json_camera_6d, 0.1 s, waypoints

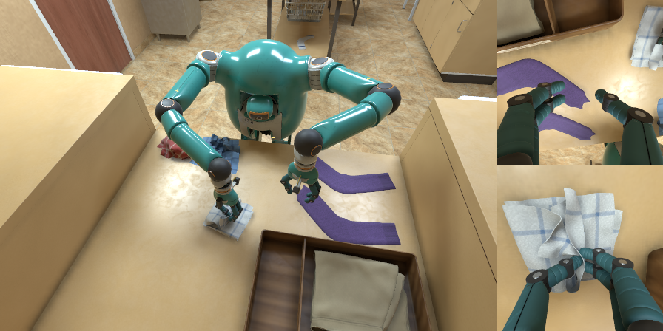R -68 183 951, 9 73 68, 89 24 -38, 0, tips 0 -5 142, 12 7 145, -12 7 145. L 165 91 841, 5 64 76, -90 -30 32, 44, tips 0 31 146, 12 -30 147, -12 -30 147. Base. Camera 878, -5 -64 -77
{"right": {"position": [-0.068, 0.183, 0.951], "rotation": [0.444, -0.638, 0.629, 0.892, 0.245, -0.381], "gripper": 0.000, "thumb": [0.000, -0.005, 0.142], "index": [0.012, 0.007, 0.145], "middle": [-0.012, 0.007, 0.145]}, "left": {"position": [0.165, 0.091, 0.841], "rotation": [-0.432, 0.705, -0.562, -0.900, -0.300, 0.315], "gripper": 0.044, "thumb": [0.000, 0.031, 0.146], "index": [0.012, -0.030, 0.147], "middle": [-0.012, -0.030, 0.147]}, "base": [0.000, 0.000, 0.000]}

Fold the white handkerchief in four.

{"right": {"position": [-0.061, 0.186, 0.948], "rotation": [0.444, -0.638, 0.629, 0.892, 0.245, -0.381], "gripper": 0.000, "thumb": [0.000, 0.010, 0.134], "index": [0.012, -0.006, 0.139], "middle": [-0.012, -0.005, 0.139]}, "left": {"position": [0.165, 0.091, 0.841], "rotation": [-0.432, 0.706, -0.562, -0.900, -0.300, 0.315], "gripper": 0.045, "thumb": [0.000, 0.031, 0.146], "index": [0.012, -0.030, 0.147], "middle": [-0.012, -0.030, 0.147]}, "base": [0.000, 0.000, 0.000]}
